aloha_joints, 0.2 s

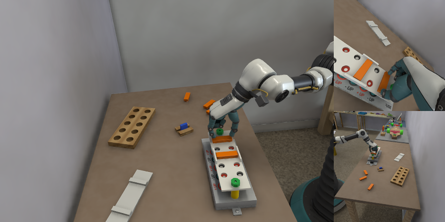R joints 42 -6 64 -24 -73 33, 649 -233 109, 0 0 -100, 87 -50 0, 27, tips 15 17 124, 15 75 125, 6 43 74, -10 41 66, -21 39 60. Torso joints 376. Base. Camera 1114 288 667, -39 -74 -55, -85 52 -10
[0.726, -0.097, 1.125, -0.422, -1.281, 0.569, 0.29, 0.015, 0.017, 0.124, 0.015, 0.075, 0.125, 0.006, 0.043, 0.074, -0.010, 0.041, 0.066, -0.021, 0.039, 0.060, 0.376, 0.000, 0.000, 0.000]

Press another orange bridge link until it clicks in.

[0.724, -0.096, 1.113, -0.423, -1.267, 0.575, 0.27, 0.015, 0.018, 0.124, 0.015, 0.076, 0.125, 0.006, 0.044, 0.074, -0.010, 0.040, 0.066, -0.020, 0.039, 0.059, 0.376, 0.000, 0.000, 0.000]
